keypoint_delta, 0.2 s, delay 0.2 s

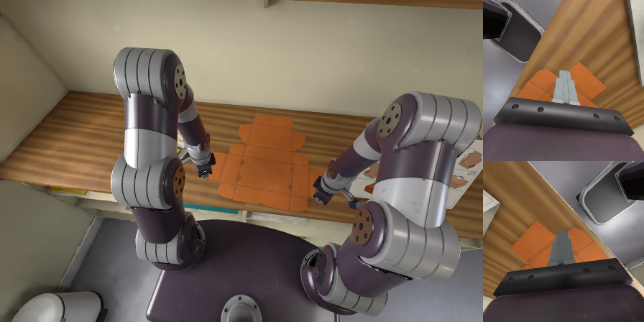R 298 693 264, 5 100 -2, -68 2 -73, 0. L -146 673 362, -6 100 0, -33 -2 94, 0. Base. Head 12 58. Camera 785, 0 85 53, 100 0 0

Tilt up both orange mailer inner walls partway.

R485516503499500508505500493 L541522481503499508492499497 B500500500
